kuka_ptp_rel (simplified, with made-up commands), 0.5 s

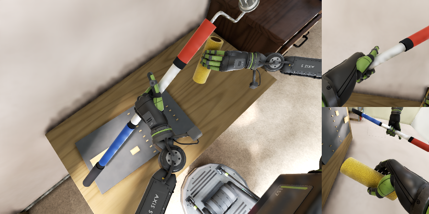R joints 114 67 -114 106 -35 4 73, 598 -230 1091, 91 8 -41, 7 94 33, 54, tips 15 13 124, 21 83 125, 3 82 125, -13 81 121, -27 87 110. L joints 114 44 -103 112 12 -45 146, 594 54 1205, 59 -73 -35, -76 -36 -53, 0, tips 64 -97 78, 21 -32 68, 5 -31 58, -11 -30 51, -28 -39 66. Torso joints 363. Base. Camera 387 213 1668, 29 -25 -92, -66 -76 0

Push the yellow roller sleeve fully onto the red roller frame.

R: PTP_REL {A1 -11.16, A2 8.54, A3 21.99, A4 -8.33, A5 3.80, A6 27.83, A7 -23.42}
R: GRIP(39.8)
R: SET_thumb({thumb_x -1.6, thumb_y 0.2, thumb_z -0.1})
R: SET_ring({ring_x 0.3, ring_y -1.0, ring_z 0.3})
L: PTP_REL {A1 -8.46, A2 -0.82, A3 -7.14, A4 0.35, A5 -17.99, A6 -3.56, A7 -3.94}
